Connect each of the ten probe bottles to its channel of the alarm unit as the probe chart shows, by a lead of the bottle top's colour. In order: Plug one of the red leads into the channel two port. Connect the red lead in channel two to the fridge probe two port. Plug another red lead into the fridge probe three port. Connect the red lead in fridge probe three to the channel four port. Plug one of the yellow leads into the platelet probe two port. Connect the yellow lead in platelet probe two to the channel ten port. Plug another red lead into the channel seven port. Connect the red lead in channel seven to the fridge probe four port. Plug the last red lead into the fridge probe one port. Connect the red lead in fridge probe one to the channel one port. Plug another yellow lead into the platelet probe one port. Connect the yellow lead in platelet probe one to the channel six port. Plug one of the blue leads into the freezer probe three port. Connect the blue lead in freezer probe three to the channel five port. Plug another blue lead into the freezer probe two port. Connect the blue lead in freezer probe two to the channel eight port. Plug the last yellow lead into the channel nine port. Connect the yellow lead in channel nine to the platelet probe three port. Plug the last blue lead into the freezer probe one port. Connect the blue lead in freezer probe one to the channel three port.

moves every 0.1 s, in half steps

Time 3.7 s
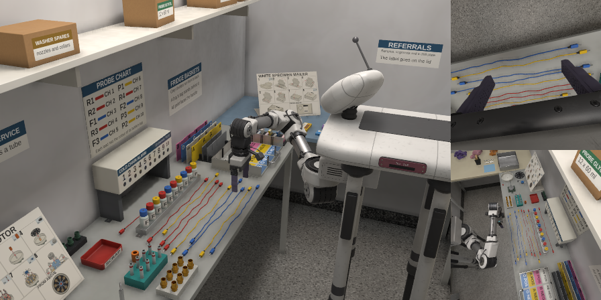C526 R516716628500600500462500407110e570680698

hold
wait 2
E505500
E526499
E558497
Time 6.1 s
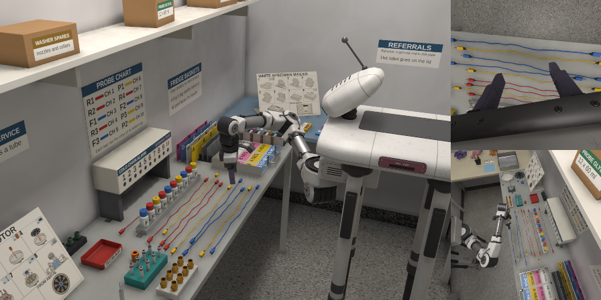C526 R508717646512599512497512401066e568680697

R462516593519448481460e494488494
R461520591519448481500e495482491
R461522591517446482500e496486493
R464524593519446483500e493502498
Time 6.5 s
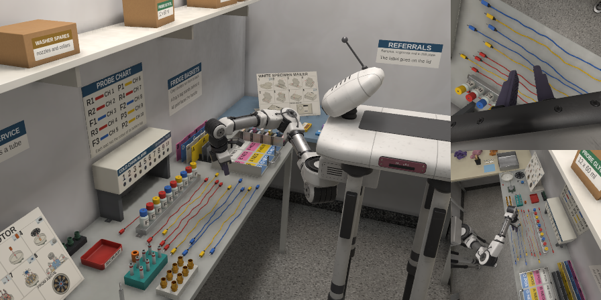C526 R501722666518594530537522410026e567677696

R463528591519446483500e492514503
R461530589519448481500e493516504
R463534589517448482500e498514505
R464536586517446482500e503512508
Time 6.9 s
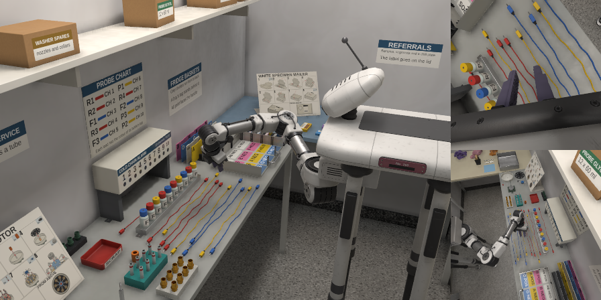C526 R493728685516587548571524434026e566680696

R464540586519446483500e504512507
R463544584519446483500e509512508
R465550582517446482500e512520511
R466552579517446482500e514530516
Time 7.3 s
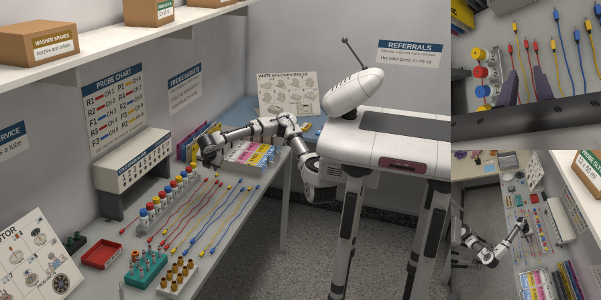C526 R486738704506578562594517469026e567683698

R467560577518446483500
R468566574516450484500
R471570563511468490500
R477570550505486496500
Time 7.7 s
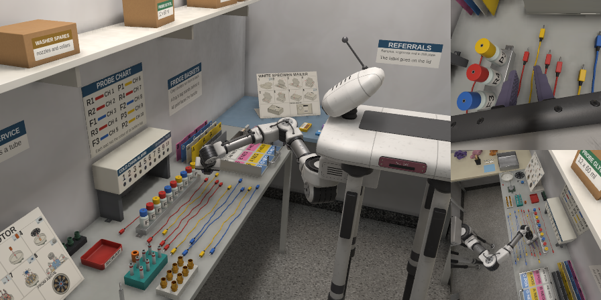C526 R479751719494571570600507502026e569691701

R485560530
R494544515501498502500
R497522503
hold
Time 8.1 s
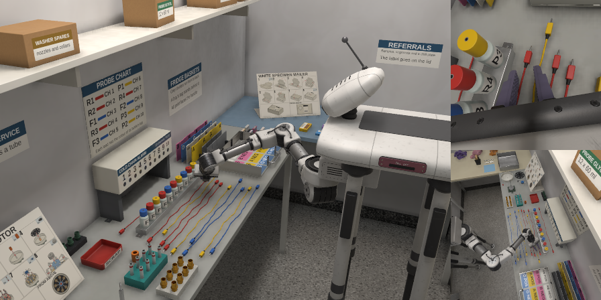C526 R478761724492570570600507505026e567697702

hold
R500500500
hold
R499502504
R499504509
R500504513
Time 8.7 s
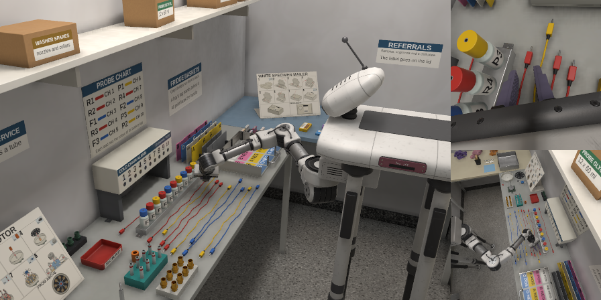C526 R477761725492570571600507505026e568697703

R502504512e502496499
R501504510
R499504511
R499504511500502500500
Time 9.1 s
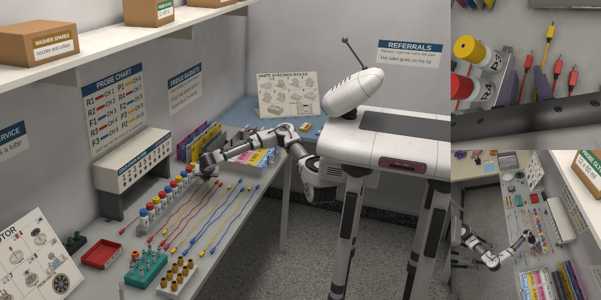C526 R477762727492570570600507505026e568697703

R501504510
R501506508
R499506511
R499506511
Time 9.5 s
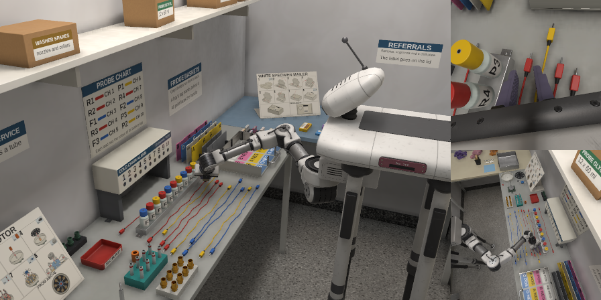C526 R478763730492570571600507504026e568698703

R501506510
R501506510
R499506511
R499506509500502500500
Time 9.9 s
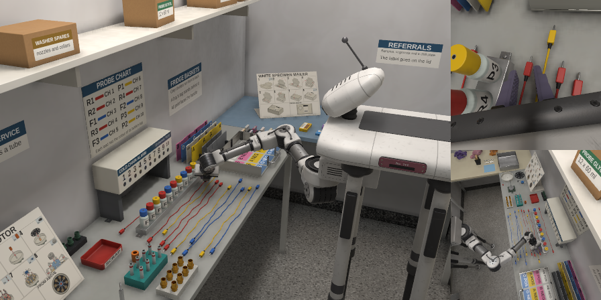C526 R478765732492570571600507504026e568699703

R501506508
R500506506
R500508506
R500510506
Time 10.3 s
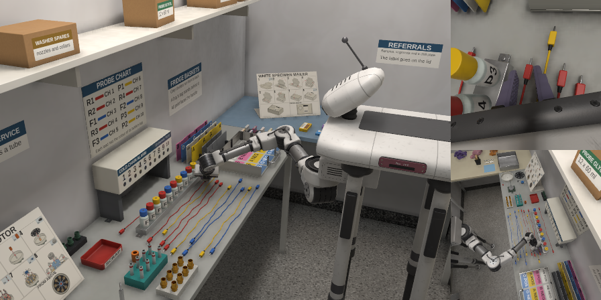C526 R478766733493571571600507503026e568700703

R500510506
R500510506
R500510506
R499512504
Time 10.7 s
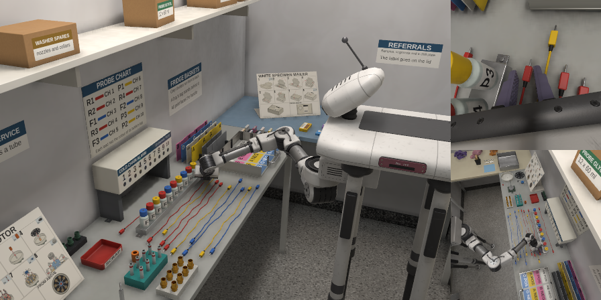C526 R478768735493570571600507503026e568701703

R501512502
R500510500
R500500500
hold
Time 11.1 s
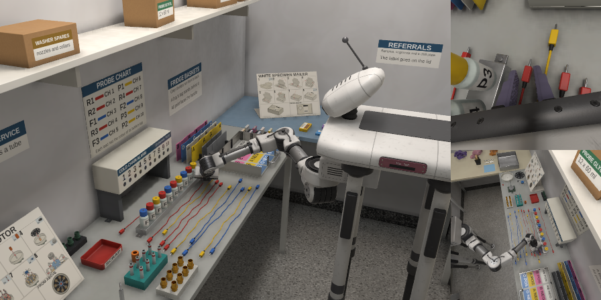C526 R478769735493570571600507503026e568702703

hold
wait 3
R500500500500500500474
hold
hold
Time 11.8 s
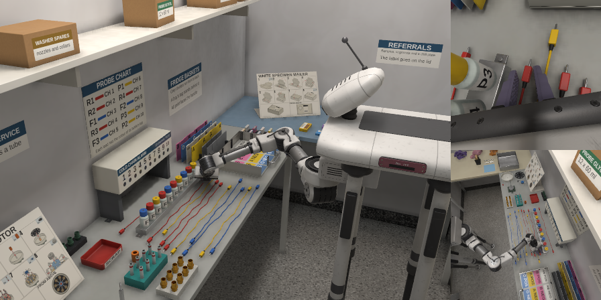C526 R478769735493570571600507503021e568702703

hold
hold
hold
R499496498
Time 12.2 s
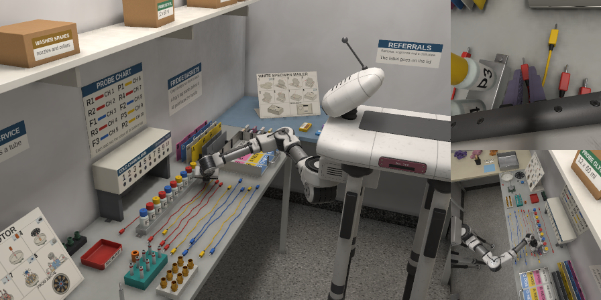C526 R478769735493570571600507503011e568702703

R498474494
R494444489500496500500
R486416471500482500500
R477400451502466499500e523440492
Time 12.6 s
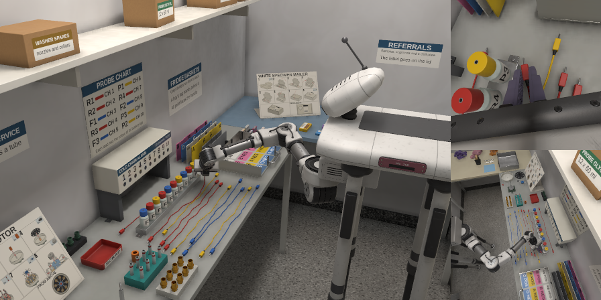C526 R475756730487570570599507512011e570696703

R466400431501456497500e524438490
R458408419501450497500e520454491
R453416412501448497500e515486499
R450422409504448499500e504494499
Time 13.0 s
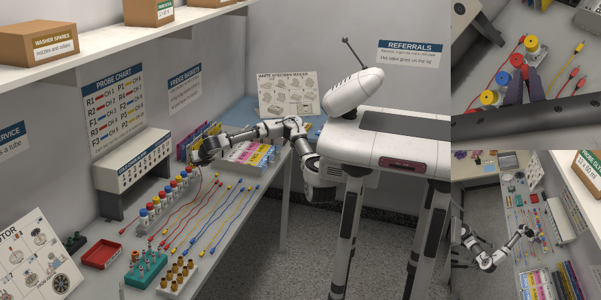C526 R466736712464570561588504547011e574687701

R445430407504448499500e494486494
R439436402501448497500e482488491
R434440400501448497500e467514496
R431448403502448499500e458520495
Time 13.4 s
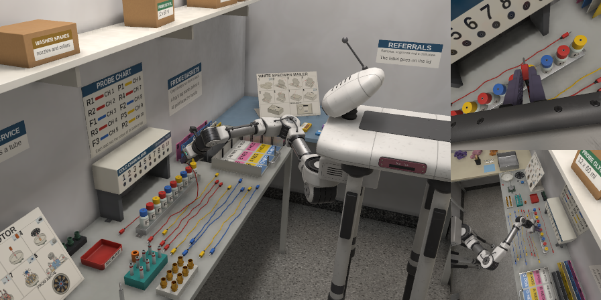C526 R453723691444570544563502577011e570686700

R425456405502450499500
R420462403502452499500
R414474403502468499500
R411488408500486500500e405492452
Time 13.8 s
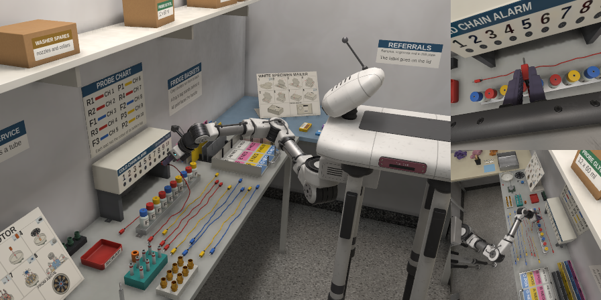C526 R435716670435571528539500592011e556688696

R411506414500496500500e403496444
R417520425e409508444
R431542445e430518456
R445554468
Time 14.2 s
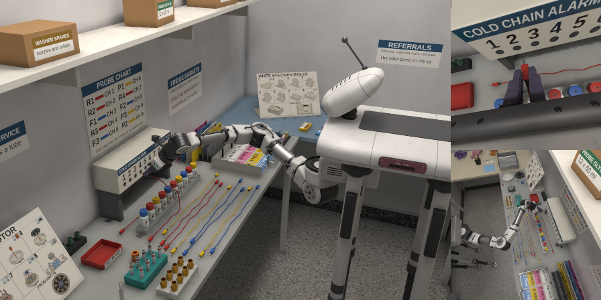C526 R418721656435571527538500592011e537689684

R460550488
R472538503
R486520507500500500500
hold
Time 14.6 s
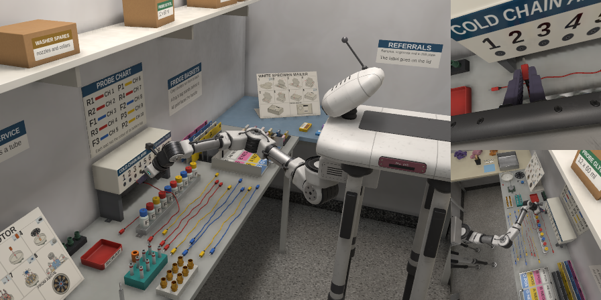C526 R413728656434570527538500592011e532693681

R500500500
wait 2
R496500501
R491500503
R489502504
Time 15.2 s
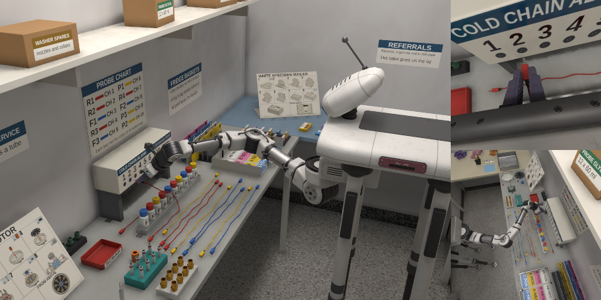C526 R412728656434570527538500592011e531694681

R489502504
R489502506
R491502503
R491502503
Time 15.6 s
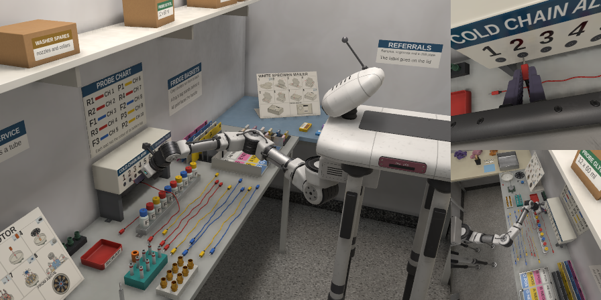C526 R409728657434570527538500592011e530695680

R489500504
R489500504
R489500506
R489502506
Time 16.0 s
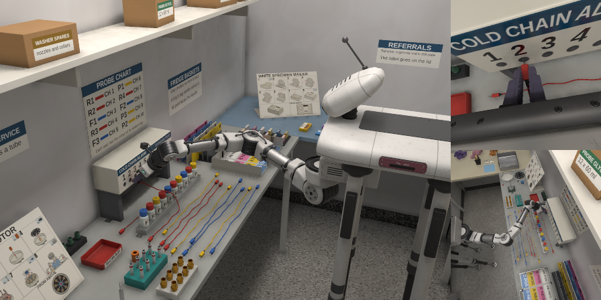C526 R408728658435571527538500592011e528695679

R487502506
R486502507
R486502507
R484502508
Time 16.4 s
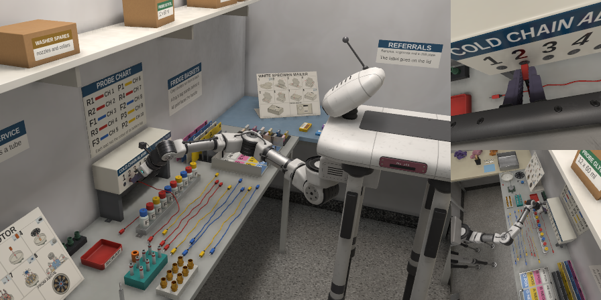C526 R406728659435571527538500592011e527696678

R480502509
R480502509
R478502510
R498504501500500500500
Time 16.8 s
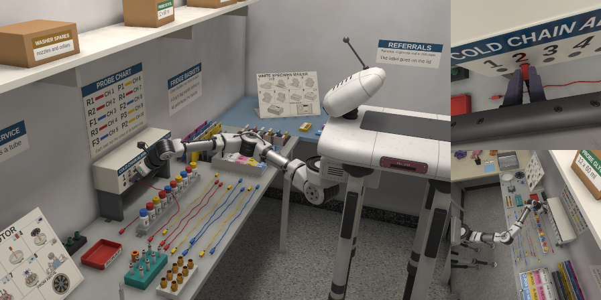C526 R405728659436572527538500592011e526696676

R498502501501500504500
hold
R496502501
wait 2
R500502500
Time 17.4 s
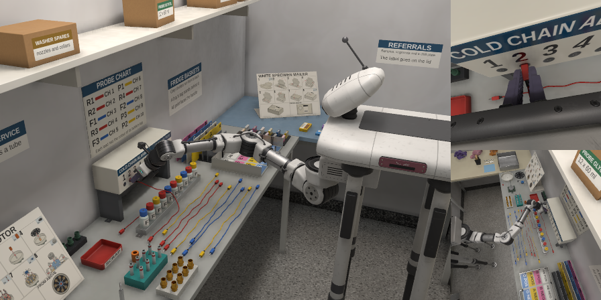C526 R405728659435571527539500592011e527696677

hold
hold
hold
R500500500
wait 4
R500500500500500500512
hold
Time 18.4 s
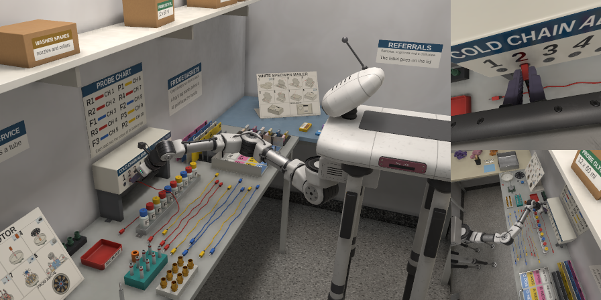C526 R405728659435571527538500592011e527696677

hold
hold
hold
hold
R508490497
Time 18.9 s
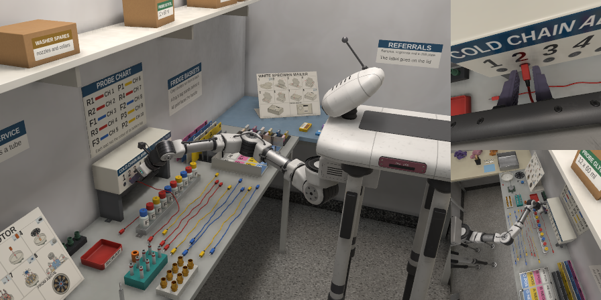C526 R405728659435571527538500592023e527696677

R520468491496502501500
R535450486489512499500
R543442479475526496500
R544446468464536493500
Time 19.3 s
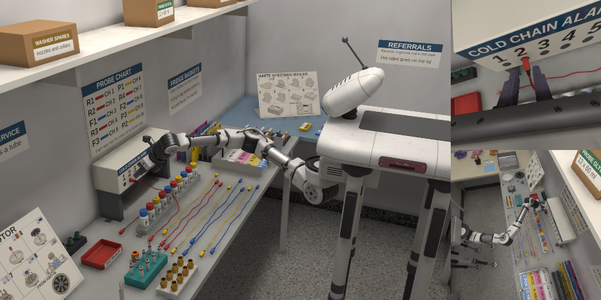C526 R412719656438574527547508588023e529692678

R539458453459542493500e491476480
R530478439459542491500e481480470
R522498429459542491500
R515518427459544491500
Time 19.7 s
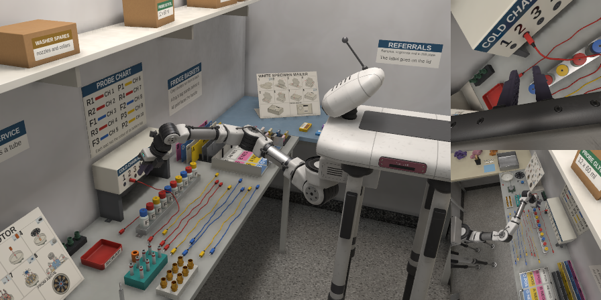C526 R419714643449584520572529564023e526688673

R512534430459544491500
R512544435459542491500
R514552440457542491500
R514558447458544493500e487540500
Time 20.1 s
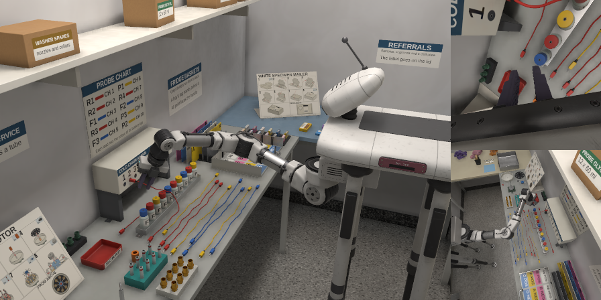C526 R422723629459591507589538526023e521695669

R513562451458542493500e491542505
R513566458459542491500e497548510
R513570464457542491500
R512572466458542493500
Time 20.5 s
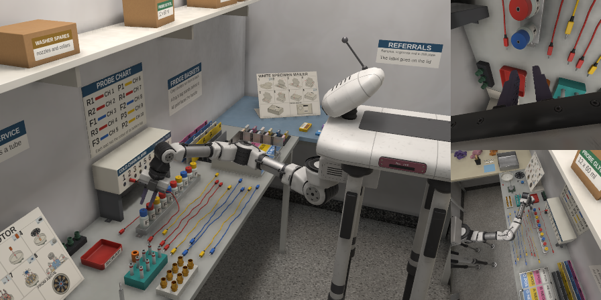C526 R424737620464593490593535485023e520706671

R511572471457544491500
R509574476461540492500
R506578481468530494500e517560518
R506572487480520496500e512550511
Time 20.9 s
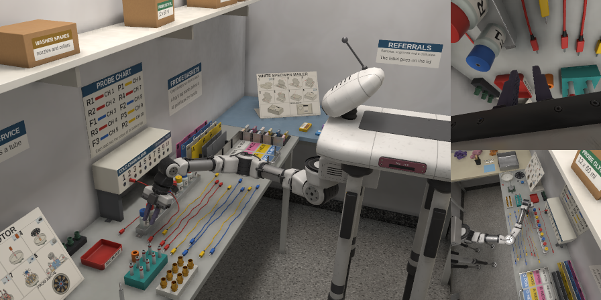C526 R426751615464590476586523454023e523720675

R504558492491510499500e511538507
R501540496
R500520500
hold
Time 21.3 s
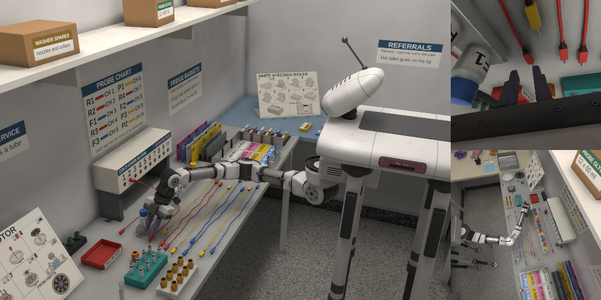C526 R427763613463589473583519447023e524726676

hold
hold
R502512499499504498500
R504524501501508497500
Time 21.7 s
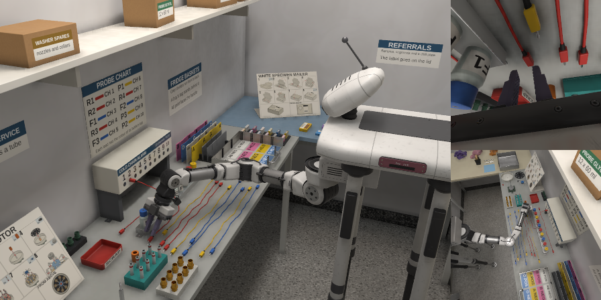C526 R427765613463589474582518445023e524727676

R504530501501508497500
R502526499
R500522500500502500500
R500516500
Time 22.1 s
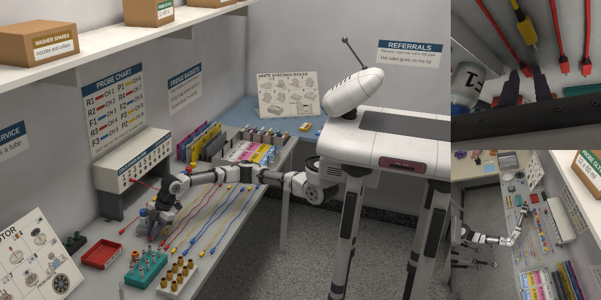C526 R427770613463590476580518443023e525729676

R500508500
hold
hold
R500502500500500500477
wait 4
